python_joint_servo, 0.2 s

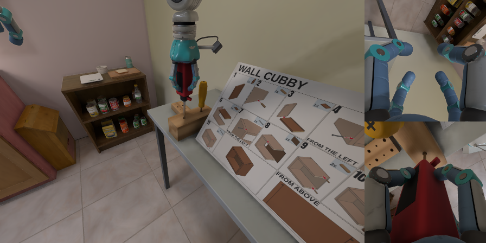R joints 101 28 -117 69 120 -58 -72, 548 -130 205, 3 -2 -100, -49 87 -3, 35, tips 0 -25 122, 23 0 123, 0 23 123, -25 0 123. L joints 69 62 -56 125 58 -88 -15, 488 223 344, 58 0 -82, -1 100 0, 46, tips 0 30 123, 30 0 123, 0 -30 123, -30 0 123. Torso joints 579. Base. Head -15 38. Camera 160 -22 367, 77 -20 -61, -25 -97 0
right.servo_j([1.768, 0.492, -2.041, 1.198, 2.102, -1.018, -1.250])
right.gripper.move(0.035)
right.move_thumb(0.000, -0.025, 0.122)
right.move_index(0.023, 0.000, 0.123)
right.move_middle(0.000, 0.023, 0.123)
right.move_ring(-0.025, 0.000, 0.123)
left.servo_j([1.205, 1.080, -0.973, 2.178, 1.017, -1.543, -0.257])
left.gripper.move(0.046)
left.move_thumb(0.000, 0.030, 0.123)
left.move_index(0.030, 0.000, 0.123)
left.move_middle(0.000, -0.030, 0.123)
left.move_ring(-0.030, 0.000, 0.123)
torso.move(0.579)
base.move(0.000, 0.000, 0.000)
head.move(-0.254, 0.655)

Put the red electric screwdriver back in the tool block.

right.servo_j([1.750, 0.466, -2.069, 1.177, 2.114, -0.987, -1.257])
right.gripper.move(0.020)
right.move_thumb(0.000, 0.002, 0.107)
right.move_index(-0.015, 0.000, 0.097)
right.move_middle(0.000, -0.014, 0.097)
right.move_ring(0.013, 0.000, 0.098)
left.servo_j([1.202, 1.079, -0.976, 2.178, 1.013, -1.541, -0.256])
left.move_index(0.031, 0.000, 0.122)
torso.move(0.581)
head.move(-0.252, 0.655)
